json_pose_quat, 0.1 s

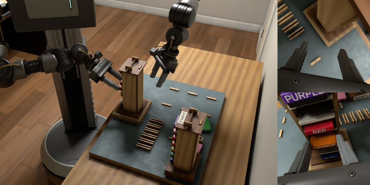R 383 251 980, 45 75 -48, 86 -52 0, 47. L 411 404 1003, 6 -38 -92, -98 -20 1, 57. Base. Camera 1374 189 1756, -76 11 -64, 15 99 0
{"right": {"position": [0.383, 0.251, 0.980], "rotation": [0.251, -0.749, -0.423, -0.444], "gripper": 0.047}, "left": {"position": [0.411, 0.404, 1.003], "rotation": [0.130, 0.760, -0.620, 0.147], "gripper": 0.057}, "base": [0.000, 0.000, 0.000]}

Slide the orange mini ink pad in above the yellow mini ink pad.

{"right": {"position": [0.390, 0.263, 0.979], "gripper": 0.041}}
